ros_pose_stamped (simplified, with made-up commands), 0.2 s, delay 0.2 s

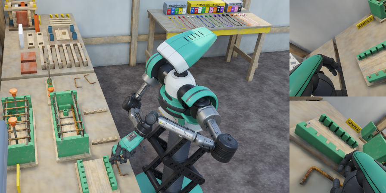R 422 107 25, 11 0 -99, 99 -10 11, 8, tips 17 30 106, 18 62 107, 6 43 74, -10 41 66, -22 39 59. L 461 301 274, 0 0 -100, -100 -6 0, 41, tips 15 -19 125, 24 -74 125, 6 -74 126, -9 -40 65, -21 -39 60. Base. Camera 885 1249 1284, -38 -74 -55, -91 41 7
right_pose: {position: {x: 0.4219, y: 0.1073, z: 0.0254}, orientation: {x: 0.740, y: 0.670, z: 0.038, w: 0.037}}
right_gripper: {position: 0.0078}
right_thumb: {thumb_x: 0.0175, thumb_y: 0.0296, thumb_z: 0.1064}
right_index: {index_x: 0.0183, index_y: 0.0617, index_z: 0.1066}
right_middle: {middle_x: 0.0062, middle_y: 0.0433, middle_z: 0.0741}
right_ring: {ring_x: -0.0097, ring_y: 0.0407, ring_z: 0.0658}
right_little: {little_x: -0.0217, little_y: 0.0390, little_z: 0.0592}
left_pose: {position: {x: 0.4609, y: 0.3006, z: 0.2744}, orientation: {x: -0.729, y: 0.684, z: 0.002, w: 0.000}}
left_gripper: {position: 0.0406}
left_thumb: {thumb_x: 0.0152, thumb_y: -0.0186, thumb_z: 0.1248}
left_index: {index_x: 0.0236, index_y: -0.0743, index_z: 0.1254}
left_middle: {middle_x: 0.0062, middle_y: -0.0742, middle_z: 0.1258}
left_ring: {ring_x: -0.0095, ring_y: -0.0399, ring_z: 0.0654}
left_little: {little_x: -0.0215, little_y: -0.0391, little_z: 0.0597}
base: {forward: 0.0000, left: 0.0000, turn_left: 0.000}

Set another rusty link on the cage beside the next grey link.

right_pose: {position: {x: 0.4222, y: 0.1031, z: -0.0038}, orientation: {x: 0.743, y: 0.667, z: 0.034, w: 0.037}}
right_gripper: {position: 0.0099}
right_thumb: {thumb_x: 0.0175, thumb_y: 0.0295, thumb_z: 0.1064}
right_index: {index_x: 0.0173, index_y: 0.0655, index_z: 0.1085}
right_middle: {middle_x: 0.0061, middle_y: 0.0434, middle_z: 0.0746}
right_ring: {ring_x: -0.0097, ring_y: 0.0407, ring_z: 0.0660}
right_little: {little_x: -0.0215, little_y: 0.0390, little_z: 0.0592}
left_pose: {position: {x: 0.4617, y: 0.3005, z: 0.2740}, orientation: {x: -0.729, y: 0.684, z: 0.002, w: 0.001}}
left_gripper: {position: 0.0404}
left_thumb: {thumb_x: 0.0153, thumb_y: -0.0187, thumb_z: 0.1248}
left_index: {index_x: 0.0234, index_y: -0.0740, index_z: 0.1253}
left_ring: {ring_x: -0.0095, ring_y: -0.0399, ring_z: 0.0655}
left_little: {little_x: -0.0211, little_y: -0.0392, little_z: 0.0591}
base: {forward: -0.0004, left: 0.0000, turn_left: 0.000}
